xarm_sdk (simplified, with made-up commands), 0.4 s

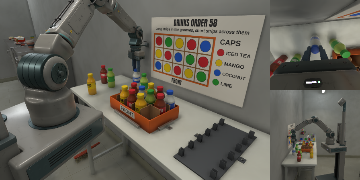R 665 37 128, 0 0 -100, -34 -94 0, 29. Base. Camera -226 -519 434, 77 50 -39, 53 -85 -2
arm.set_servo_cartesian([665.1, 37.5, 127.6, 179.9, 0.1, -19.6])
arm.set_gripper_position(224)
base.move(0.0, 0.0, 0.0)

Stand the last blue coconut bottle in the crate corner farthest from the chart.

arm.set_servo_cartesian([663.8, 37.5, 146.5, 179.9, 0.1, -19.6])
arm.set_gripper_position(189)
